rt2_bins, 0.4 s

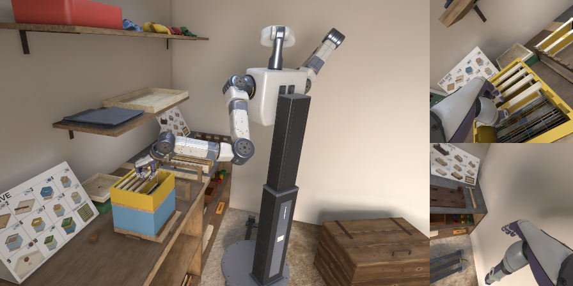R 412 -470 462, 0 0 -100, 100 0 0, 96, tips 15 -12 123, 21 106 124, 4 106 125, -13 107 122, -28 104 102. L 43 685 249, 0 0 -100, -72 -70 0, 8, tips 15 -31 125, 15 -64 125, 7 -44 68, -10 -41 60, -22 -40 54. Base. Camera -990 971 835, 80 -49 -36, -50 -86 5

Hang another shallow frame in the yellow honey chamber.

0 128 128 128 128 128 128 0 128 128 128 128 128 128 128 128 128 128 128 128 128 128 128 151 119 151 128 128 128 235 128 128 128 128 129 128 128 128 130 128 128 131 128 128 131 128 128 128
